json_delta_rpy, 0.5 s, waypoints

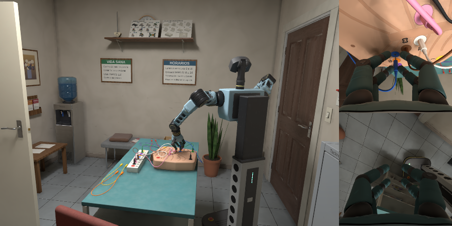R 372 -321 191, -2 -10 -99, -100 0 2, 24, tips 18 -20 131, 19 20 131, -19 20 131, -19 -20 131. L 155 441 118, 30 -32 -90, 73 68 1, 17, tips 19 17 131, 19 -17 131, -19 -10 130, -19 12 131. Base. Camera -1297 1099 693, 91 -36 -19, -36 -93 2

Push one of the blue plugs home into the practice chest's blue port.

{"right": {"position": {"x": 0.1, "y": 0.0, "z": -0.1}, "index": {"index_x": 0.0, "index_y": -0.2, "index_z": -0.3}, "middle": {"middle_x": 0.0, "middle_y": 0.3, "middle_z": -0.2}, "ring": {"ring_x": 0.0, "ring_y": 0.1, "ring_z": 0.0}}, "left": {"position": {"x": -0.9, "y": -1.1, "z": -11.1}, "rotation": {"roll": 0.5, "pitch": -0.8, "yaw": 0.0}, "index": {"index_x": 0.0, "index_y": -0.1, "index_z": 0.0}, "middle": {"middle_x": 0.0, "middle_y": 11.9, "middle_z": -5.6}, "ring": {"ring_x": 0.0, "ring_y": -14.9, "ring_z": -7.3}}}
